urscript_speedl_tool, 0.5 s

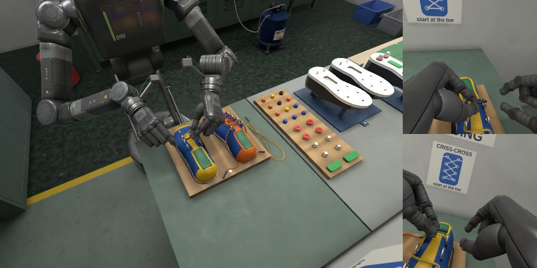R -102 477 336, 64 67 -38, 19 -62 -76, 3, tips 15 33 125, 16 60 125, 6 43 73, -10 40 66, -21 39 60. L -39 478 358, -53 72 -44, -52 14 84, 0, tips 14 -35 125, 17 -50 125, 6 -44 66, -10 -41 59, -21 -41 53. Base. Camera 604, -3 80 61, 100 4 0

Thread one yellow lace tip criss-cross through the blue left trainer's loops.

speedl(in_tool([-0.001, 0.001, 0.001, 0.00, -0.03, 0.02]), a=5) # right
rq_move(245) # right
set_thumb([0.000, 0.000, 0.000]) # right
set_index([0.000, 0.000, 0.000]) # right
set_middle([0.000, 0.000, 0.000]) # right
set_ring([0.000, 0.000, 0.000]) # right
set_little([0.000, 0.000, 0.000]) # right
speedl(in_tool([-0.014, -0.010, 0.014, 0.00, -0.31, 0.06]), a=5) # left
rq_move(255) # left
set_thumb([0.000, 0.000, 0.000]) # left
set_index([0.000, 0.000, 0.000]) # left
set_middle([0.000, 0.000, 0.000]) # left
set_ring([0.000, 0.000, 0.000]) # left
set_little([0.000, 0.000, 0.000]) # left
set_base([0.000, 0.000, 0.000])
